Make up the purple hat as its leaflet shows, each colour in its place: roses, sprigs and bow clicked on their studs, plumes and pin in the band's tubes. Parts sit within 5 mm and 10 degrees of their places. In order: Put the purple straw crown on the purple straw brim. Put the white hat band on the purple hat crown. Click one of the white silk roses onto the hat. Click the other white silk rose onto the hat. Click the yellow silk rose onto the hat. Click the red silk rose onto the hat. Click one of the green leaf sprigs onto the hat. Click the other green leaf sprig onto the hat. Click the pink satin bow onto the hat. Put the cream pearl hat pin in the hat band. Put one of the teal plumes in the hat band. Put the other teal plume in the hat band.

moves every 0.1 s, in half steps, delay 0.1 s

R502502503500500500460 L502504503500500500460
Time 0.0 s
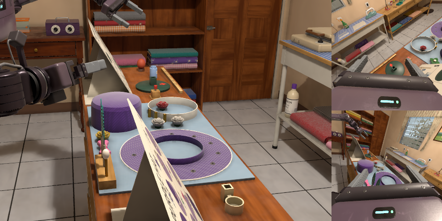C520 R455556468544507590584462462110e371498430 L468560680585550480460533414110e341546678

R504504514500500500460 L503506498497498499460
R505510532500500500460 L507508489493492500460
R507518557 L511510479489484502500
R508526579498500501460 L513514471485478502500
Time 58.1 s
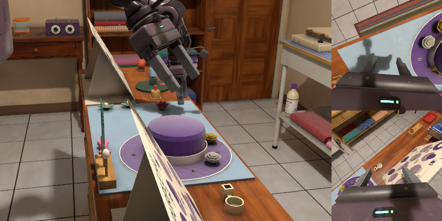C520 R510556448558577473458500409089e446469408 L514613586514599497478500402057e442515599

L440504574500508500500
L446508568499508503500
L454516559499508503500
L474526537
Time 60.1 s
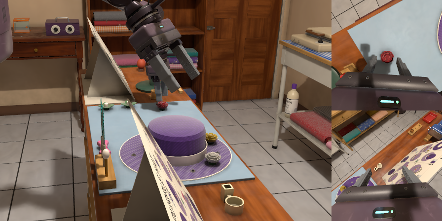C520 R510556448558577473458500409089e447469408 L498619605513599496471500404057e425516610

L503532498
L504530500e500502500
L504526500e497496499
L504518500502500499474e495498503
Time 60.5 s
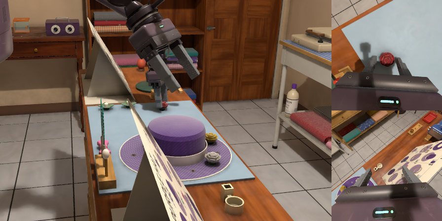C520 R511556448558577473458500409089e447469408 L498625605513599496471500404057e428518608

L503510501
hold
hold
hold
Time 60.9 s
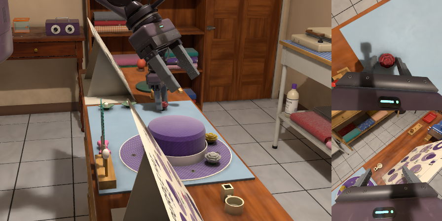C520 R510556448558577473458500409089e446469408 L498627605513599496471500404056e428518608

L503504501
hold
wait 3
L502486499
L506470494
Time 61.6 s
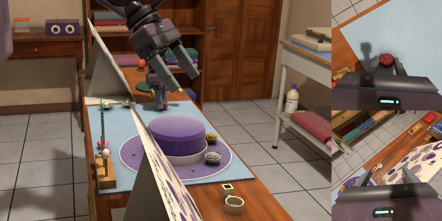C520 R510556448558577473458500409089e446469408 L498627605513599496471500404041e428518608

L522470468
L540476438
L550484420
L556490415
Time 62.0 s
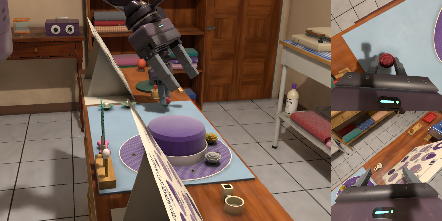C520 R510556448558577473458500409089e446469408 L502620598514599496471500404041e430516607

L556494412
L556494412
L555492413
L556492412
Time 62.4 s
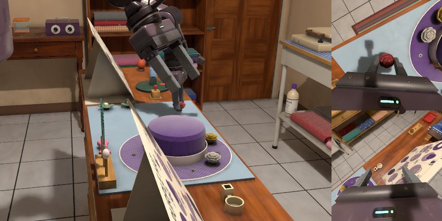C520 R511556448558577473458500409089e446469408 L514618578513599496471500404041e443516598

L556492412
L556492412
L556494412
L556494412e540496427
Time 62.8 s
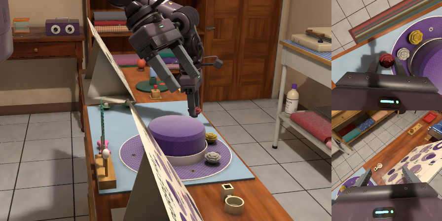C520 R511556448558577473458500409089e446469408 L525615558513599496471500404041e454518584

L556494412
L554494411
L548500410
L541506409
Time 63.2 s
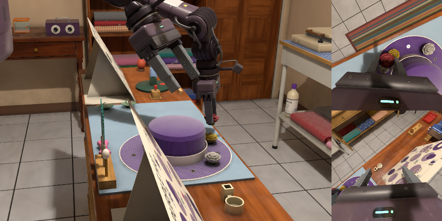C520 R511556448558577473458500409089e447469408 L537613538513599496471500404041e464519562

L516522418
L493538434
L490544464
L500538488
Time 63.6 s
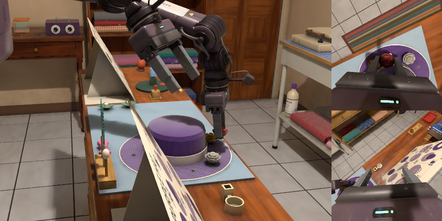C520 R510556447558577473458500409089e447469408 L539616520513599497471501404041e466524545

L503524498
hold
hold
hold
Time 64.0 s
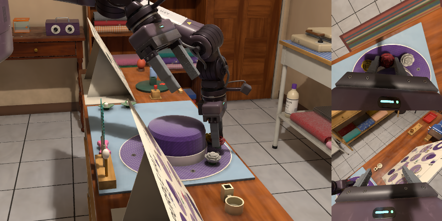C520 R511556447558577473458500409089e447469408 L538621518513599497471501404041e465526544

L505506501
hold
L508508502
L508508502
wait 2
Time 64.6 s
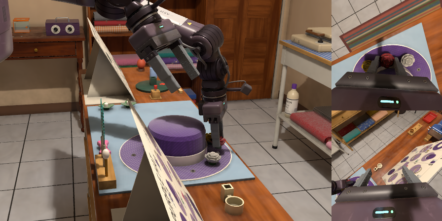C520 R510556447558577473458500409089e447469408 L538621518513599496471500404041e465527543

L507518500
L507530500
L507530500
L508522502
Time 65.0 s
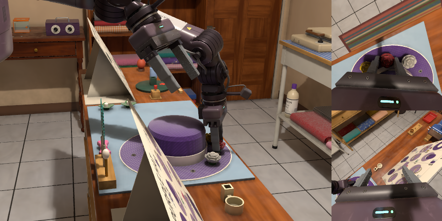C520 R510556447558577473458500409089e447469408 L538625518513599496471500404041e465529541

L507520500
L507520500
L507524500
L507526500
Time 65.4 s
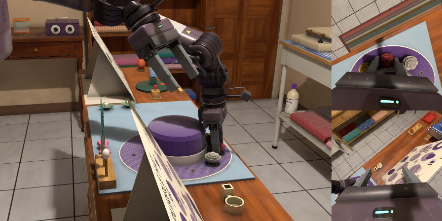C520 R510556447558577473458500409089e447469408 L539626518514599496471500404041e464531538

L508526502
L508524502
L508518502
L508510502
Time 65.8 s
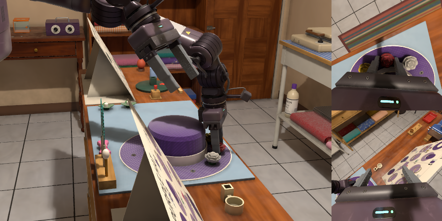C520 R510556447558577473458500409089e447469408 L539626518513599496471500404041e464531537

L507504500
L507500500
L505498501
hold
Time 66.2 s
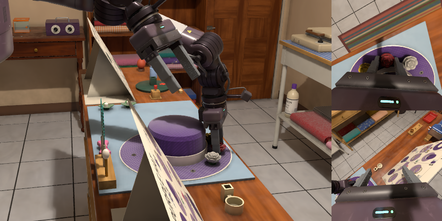C520 R511556448558577473458500409089e447469408 L539626518513599496471500404041e464530539

hold
L507504500
hold
hold
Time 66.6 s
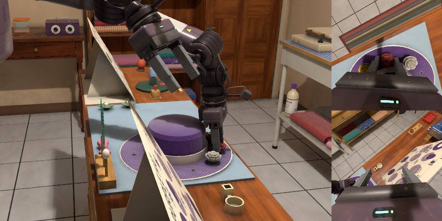C520 R510556447558577473458500409089e447469408 L539625518514599496471501404041e465530540

hold
L505506501
L505510501499500503510
hold
L505508501
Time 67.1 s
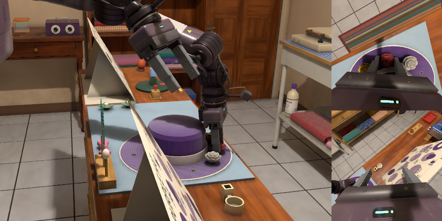C520 R510556448558577473458500409089e447469408 L539626518513599496471500404041e464530539

hold
hold
L507506500
hold
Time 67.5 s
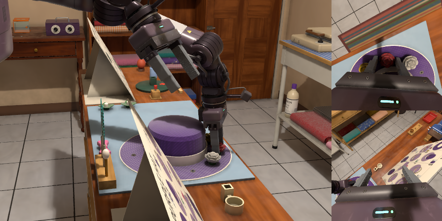C520 R510556447558577473458500409089e447469408 L539626518513599496471500404051e464530539

hold
hold
L505488501
L507468503500498500477
L514454522
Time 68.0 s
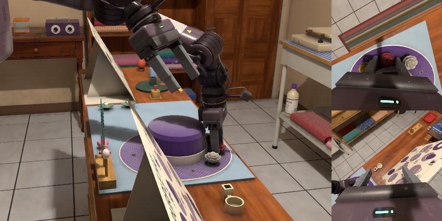C520 R511556447558577473458500409089e447469408 L538625518513599496471500404051e465529540

L516450542499498498500
L511454568499496498500
L501462586501494497500
L478474591500492496500
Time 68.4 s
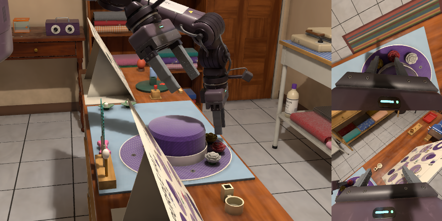C520 R510556447558577473458500409089e447469408 L540613527515599497473501404037e465521552

L453484587498492497500
L433494578498492497500
L423502566500492496500
L416508558500494496500e425484607
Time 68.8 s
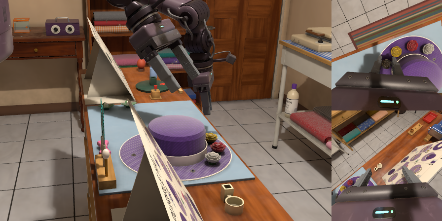C520 R511556448558577473458500409089e447469408 L531608546519598497479501402028e457516579

L415508557498494497500
L413508558498494497500
L414510559499492498500
L414510559499492498500
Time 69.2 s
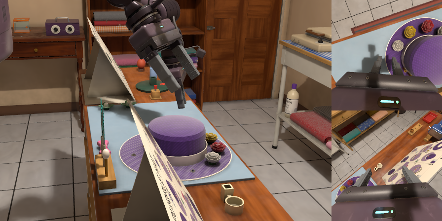C520 R510556448558577473458500409089e447469408 L511609560523597498485501401028e441514599

L414508559500494496500
L416508558500494496500
L416508558498492497500
L416508558498492497500
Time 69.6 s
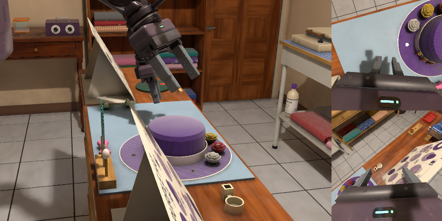C520 R510556448558577473458500409089e447469408 L492610573527596499491501400028e419515612

L416508558501492497500
L416508558501494497500
L416508558500494496500e358506498
L414508559500492496500
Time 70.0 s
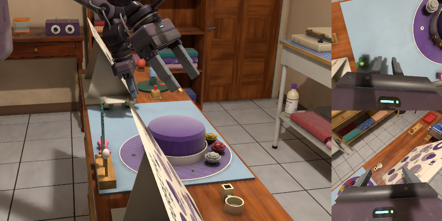C520 R510556448558577473458500409089e447469408 L473611587530596500496501400028e394515618

L418508557500492496500
L421512555498494497500
L433518548498494497500e399490465
L459526529e440496475
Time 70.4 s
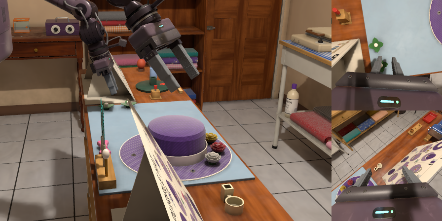C520 R510556448558577473458500409089e447469408 L454612600533594500502500400028e367515614

L484530512e474500488
L498522504
hold
hold
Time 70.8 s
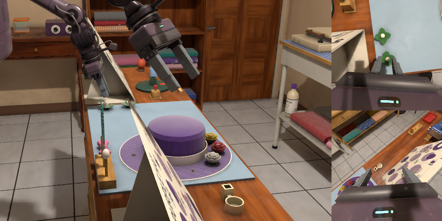C520 R511556448558577473458500409089e447469408 L448617604534594501503500400028e362515612

hold
hold
hold
L502502499
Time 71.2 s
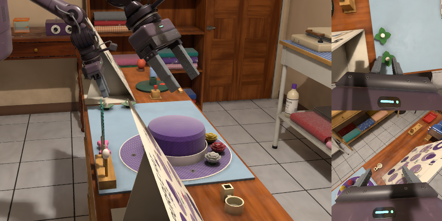C520 R510556448558577473458500409089e447469408 L447617604534594501503500400028e362515612

L501500497
hold
hold
hold
L503512498
